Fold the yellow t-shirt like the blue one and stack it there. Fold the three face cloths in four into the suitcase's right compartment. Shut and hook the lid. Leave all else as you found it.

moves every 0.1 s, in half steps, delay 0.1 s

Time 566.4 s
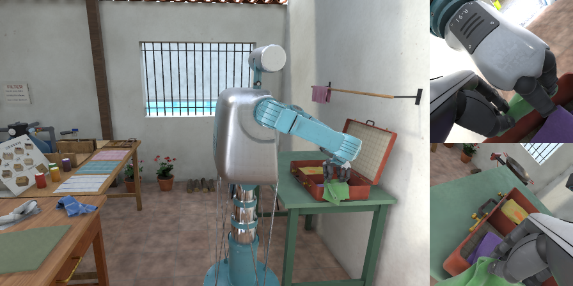C516 R648645563500600500492500600001t515532625i521549625m504549626e621573479 L666645562500600500492500600000t517464625i521449625m502451625e614565620

R496512537 L497512539
R496512537 L497512539
R494512537 L494512537
R495518539 L494518537
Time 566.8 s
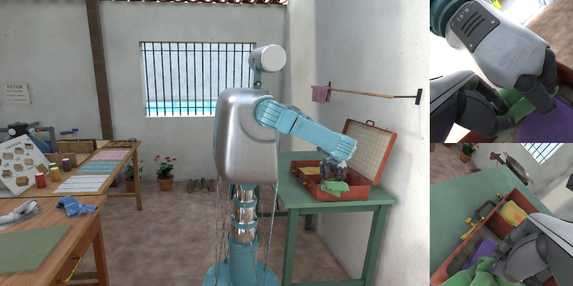C516 R647647571500600500492500600001t515532625i521549625m504549626e621576487 L665647570500600500492500600000t517464625i521449625m502451625e612567626

R497522539 L496522537
R496526537 L496526537
R496524535 L496524535
R497514523 L497516523
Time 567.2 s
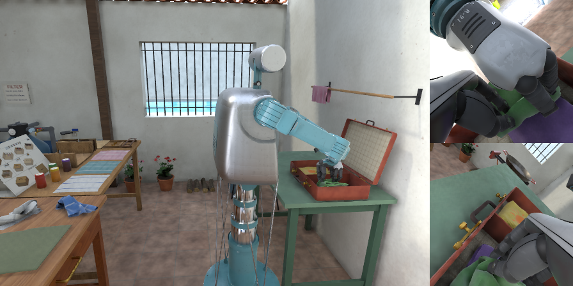C516 R646652579500600500492500600001t515532625i521549625m504549625e619579496 L665652578500600500492500600000t517464625i521449625m502451625e611569630

hold
hold
hold
hold
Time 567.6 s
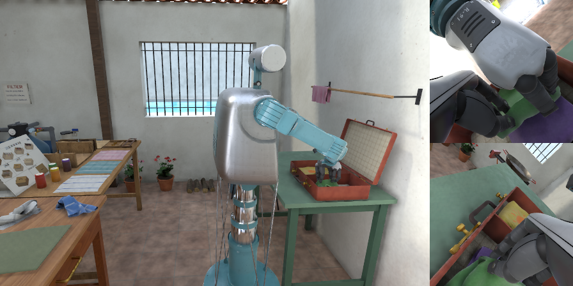C516 R646653581500600500492500600001t515532625i521549625m504549625e618580500 L664653580500600500492500600000t517464625i521449625m502451625e610571631

R500502504 L500502504
R501506506 L501506506
R499508508 L499508508
R499508508 L499508508
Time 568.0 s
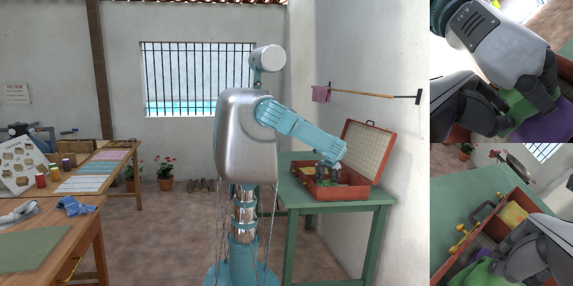C516 R646654582500600500492500600001t515532625i521549625m504549625e618580500 L664654581500600500492500600000t517464625i521449625m502451625e610571630

R499508508 L499508510
R499510508 L499508508
R499508510 L499508508
R499508510 L499508508
